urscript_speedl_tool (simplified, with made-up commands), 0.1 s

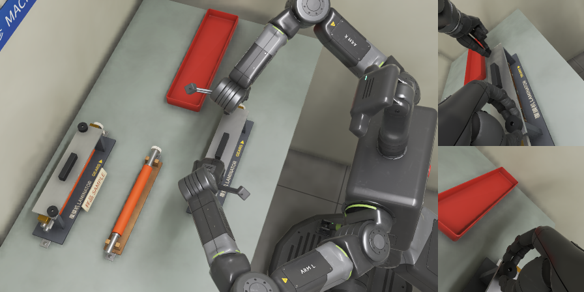R 42 1338 948, 0 100 0, 22 0 98, 20, tips 15 30 124, 24 64 125, 7 66 125, -10 42 57, -22 41 51. L 2 1338 688, 0 100 0, -21 0 -98, 20, tips 15 -30 123, 24 -63 125, 6 -66 125, -10 -42 57, -22 -41 52. Base. Camera 1456, 1 85 52, 100 -1 0

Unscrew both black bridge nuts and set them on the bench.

right: speedl(in_tool([-0.005, 0.001, -0.001, -0.01, -0.01, -1.38]), a=5)
right: rq_move(244)
right: set_thumb([0.005, 0.020, -0.014])
right: set_index([0.001, -0.014, -0.005])
right: set_middle([0.001, -0.015, -0.010])
right: set_ring([0.000, 0.000, 0.000])
right: set_little([0.000, 0.000, 0.000])
left: speedl(in_tool([0.007, -0.009, -0.001, -0.02, 0.03, -1.38]), a=5)
left: rq_move(243)
left: set_thumb([0.001, -0.018, -0.011])
left: set_index([-0.001, 0.015, -0.005])
left: set_middle([0.002, 0.010, -0.005])
left: set_ring([0.000, 0.000, 0.000])
left: set_little([0.000, 0.000, 0.000])
set_base([0.000, 0.000, 0.00])
